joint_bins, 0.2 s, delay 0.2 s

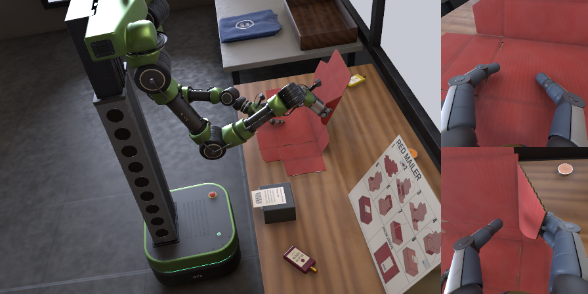R joints 4 16 108 49 -86 79, 671 -154 170, 69 11 -71, 10 -99 -6, 44, tips 0 -28 145, 12 32 146, -12 34 146. L joints -27 -15 109 25 -30 79, 529 40 19, 88 7 -48, 4 -100 -7, 78, tips 0 46 145, 12 -32 147, -12 -65 144. Torso joints 558. Base. Camera 240 -1450 1235, 0 74 -67, 98 -14 -15

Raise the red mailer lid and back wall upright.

128 128 128 128 128 128 79 128 128 128 128 128 128 128 127 128 128 128 128 128 128 128 130 128 133 128 128 131 128 128 130 129 128 128 128 128
